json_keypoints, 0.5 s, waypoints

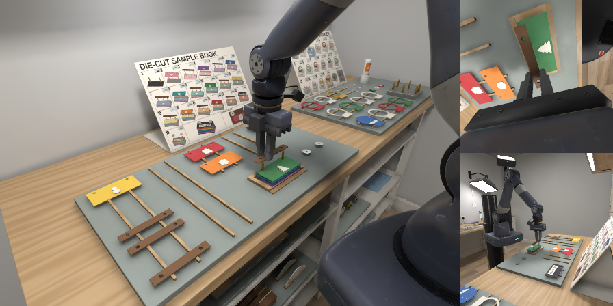R 449 110 90, 0 1 -100, -93 -36 0, 17. Base. Camera -64 402 428, 81 -31 -50, -37 -93 -2
{"arm": {"points": [448.4, 109.4, 209.7, 466.1, 116.6, 89.8, 431.5, 103.3, 89.6]}, "base": [0.0, 0.0, 0.000]}

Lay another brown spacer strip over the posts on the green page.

{"arm": {"points": [453.8, 100.1, 208.0, 469.9, 106.0, 88.1, 439.0, 94.3, 87.9]}, "base": [-0.1, 0.0, 0.000]}
